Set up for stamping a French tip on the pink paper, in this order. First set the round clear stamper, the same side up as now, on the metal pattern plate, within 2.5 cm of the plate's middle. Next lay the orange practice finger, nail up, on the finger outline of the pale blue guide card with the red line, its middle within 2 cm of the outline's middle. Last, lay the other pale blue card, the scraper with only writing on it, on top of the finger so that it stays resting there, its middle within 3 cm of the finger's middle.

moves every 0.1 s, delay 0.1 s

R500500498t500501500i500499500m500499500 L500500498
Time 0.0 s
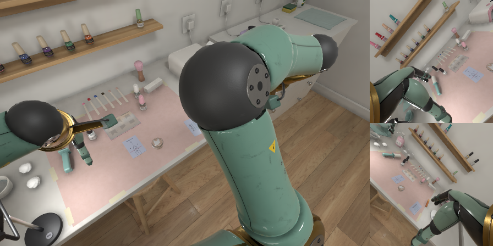C551 R530583332500600500439500579081t513490603i518589604m503590605e508527281 L443589308500600500561500421080t513510603i518411604m503411605e433536238

R496502499500500501500t500509501i500491501m500491500 L499498495
R490507501499500502500t500505501i500494501m500498500 L497494491
R481513504498501504500t500516503i500490502m500493500 L495490486
R472519506497501506500t500505500i500495500m500495500 L494487481
R466523507497501508500m500495500 L493485479
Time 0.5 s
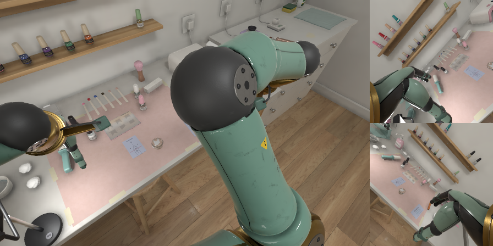C551 R523588334495600497439499580068t513501606i518579606m503583605e506528282 L441586304500600500561500421080t513510603i518411604m503411605e432534235

R463526508497501509500i500500499m500496500e493509509 L492484478
R463527509497502509500t500507500i500496500m500495500e502503509 L493484478
R463527509497502509500t501520499i500487500m500491499e503504512 L494484478
R463528509497501510500t500499500i500501500m500499500 L493484479
R463529508497501510500m500503500 L493485479
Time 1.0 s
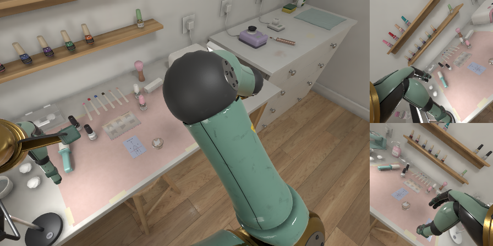C551 R503602339479597491442495581046t513512605i518569606m504573605e504532287 L437577293500600500561500421080t513510603i518411604m503411605e428531224

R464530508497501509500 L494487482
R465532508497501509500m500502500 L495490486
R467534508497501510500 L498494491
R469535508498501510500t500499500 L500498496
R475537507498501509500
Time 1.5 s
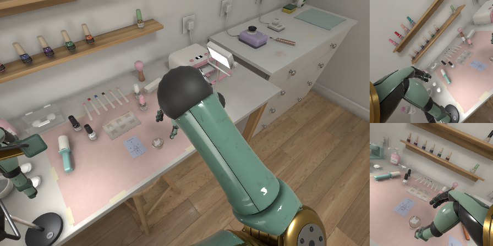C551 R483620344463592484444491582063t513502605i518577605m503578605e501543297 L435572286500600500561500421080t513510603i518411604m503411605e426530216

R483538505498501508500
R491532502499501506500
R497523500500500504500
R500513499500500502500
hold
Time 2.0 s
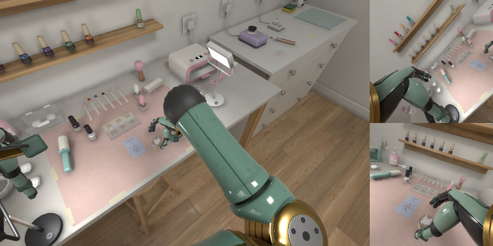C551 R476637346453586482446488583064t513501605i518577605m503578605e500558306 L435572286500600500561500421080t513510603i518411604m503411605e426530215

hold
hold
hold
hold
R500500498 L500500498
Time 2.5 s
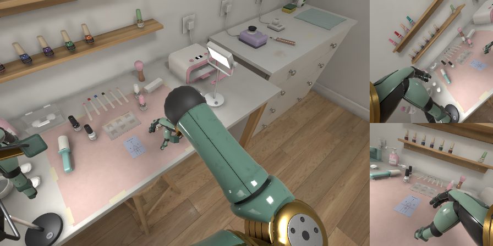C551 R476637346453586482446488583064t513501605i518577605m503578605e501559307 L435572286500600500561500421080t513510603i518411604m503411605e426530216

hold
hold
R501498499
R501491501
R500485506
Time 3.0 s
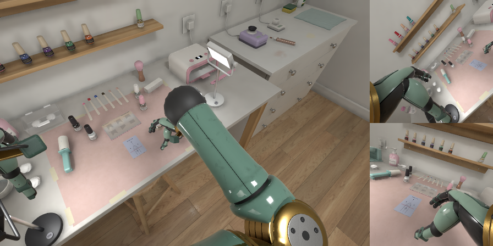C551 R476636346453586482446488583064t513501605i518577605m503578605e501559307 L435572286500600500561500421080t513510603i518411604m503411605e426530215

R499485520500500501500e504501503
R498489535
R498499542
R499508541
R499513526
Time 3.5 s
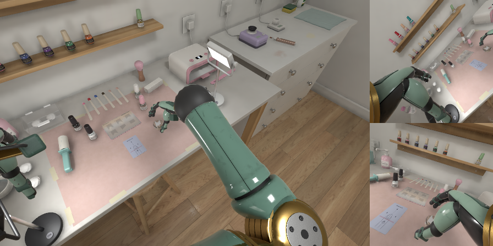C551 R475631360452586481446488583064t513501605i518577605m503578605e505562311 L435572286500600500561500421080t513510603i518411604m503411605e426530216

R500514510
R500509501
hold
hold
hold
